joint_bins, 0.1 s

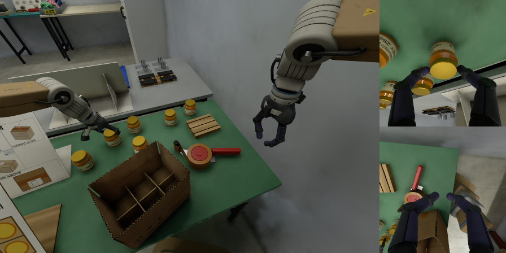R joints 120 8 -122 81 -70 34 -52, 436 -163 255, -4 -3 -100, -85 -53 5, 14, tips 0 -16 146, 0 15 147. L joints 88 50 -113 69 -47 -1 22, 519 460 80, 34 0 -94, -1 100 0, 56, tips 0 37 146, 0 -35 146. Torso joints 517. Base. Camera 101 15 627, 68 11 -72, 16 -99 0

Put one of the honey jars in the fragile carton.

128 128 128 128 128 128 128 29 128 128 128 128 128 128 128 128 128 127 128 128 128 129 128 128 128 128 128 128 128 128 128 128
